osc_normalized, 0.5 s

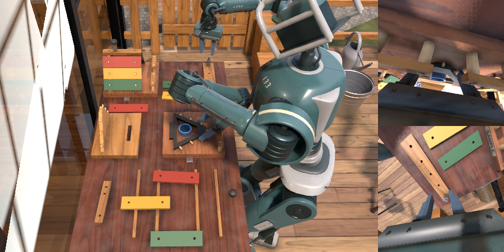R 420 -360 148, 0 0 -100, 100 0 0, 38. L 329 -14 40, 62 23 -75, -35 94 0, 83. Base. Camera 70 951 1098, 21 -66 -72, -95 -33 2

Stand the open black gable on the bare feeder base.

[0.000, 0.000, 0.000, 0.000, 0.000, 0.000, 0.32, 0.014, 0.005, 0.077, -0.056, 0.117, 0.000, -0.33, 0.000, 0.000, 0.000]
